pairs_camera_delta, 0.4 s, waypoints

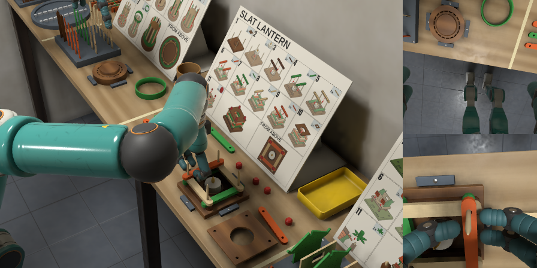R -21 88 1309, 0 77 64, -53 -54 65, 19, tips 0 -18 130, 12 17 131, -12 17 131. L -282 -317 1462, 0 77 64, 63 49 -60, 126, tips 0 75 145, 12 -74 147, -12 -74 147. Base. Camera 953, 0 -77 -64

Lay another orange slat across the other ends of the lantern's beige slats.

R: position x=-5 y=-51 z=-17 rotation rx=+0.2 ry=+5.4 rz=+4.4 grip=+1 thumb thumb_x=+0 thumb_y=+0 thumb_z=+0 index index_x=+0 index_y=+0 index_z=+0 middle middle_x=+0 middle_y=+0 middle_z=+0 | L: position x=+0 y=+0 z=+0
